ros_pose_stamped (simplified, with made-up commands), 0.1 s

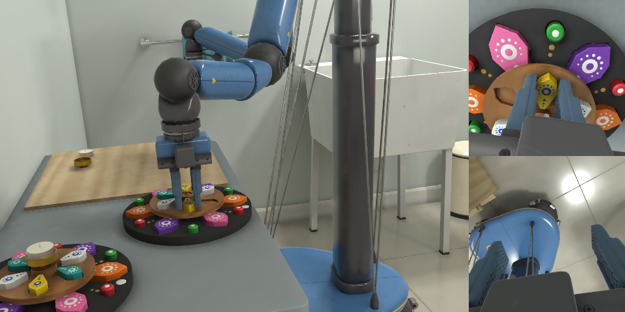R 363 -318 879, 0 0 -100, -17 -99 0, 94. L 347 637 854, 0 -1 -100, 99 14 0, 24. Base. Camera 267 1516 1207, -1 -95 -30, -100 3 -6
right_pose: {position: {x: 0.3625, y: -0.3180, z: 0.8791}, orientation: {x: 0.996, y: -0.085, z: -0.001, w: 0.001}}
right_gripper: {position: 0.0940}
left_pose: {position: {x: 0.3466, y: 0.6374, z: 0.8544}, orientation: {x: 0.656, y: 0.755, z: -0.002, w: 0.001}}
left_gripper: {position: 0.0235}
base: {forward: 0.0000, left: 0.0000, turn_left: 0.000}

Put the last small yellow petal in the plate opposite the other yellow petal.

right_pose: {position: {x: 0.3625, y: -0.3181, z: 0.8791}, orientation: {x: 0.996, y: -0.085, z: -0.001, w: 0.000}}
left_pose: {position: {x: 0.3467, y: 0.6374, z: 0.8501}, orientation: {x: 0.656, y: 0.755, z: -0.002, w: 0.001}}
left_gripper: {position: 0.0154}
base: {forward: -0.0001, left: 0.0001, turn_left: 0.000}
